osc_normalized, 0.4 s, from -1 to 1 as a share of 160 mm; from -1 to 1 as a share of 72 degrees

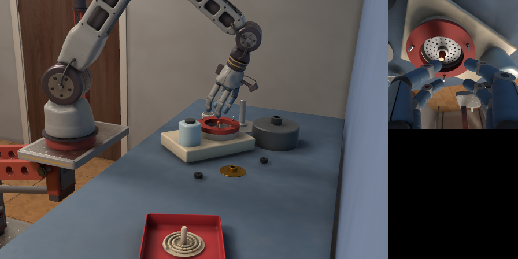R 748 167 139, -34 6 -94, -17 -99 0, 33, tips 18 -24 147, 18 25 147, -18 24 146, -18 -24 146. Camera 1111 -1125 551, -30 89 -34, 94 34 4

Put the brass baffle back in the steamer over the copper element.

[0.275, -0.474, -0.072, 0.000, 0.000, 0.000, 0.48, 0.000, 0.000, 0.000, 0.000, 0.000, 0.000, 0.000, 0.000, 0.000, 0.000, 0.000, 0.000]
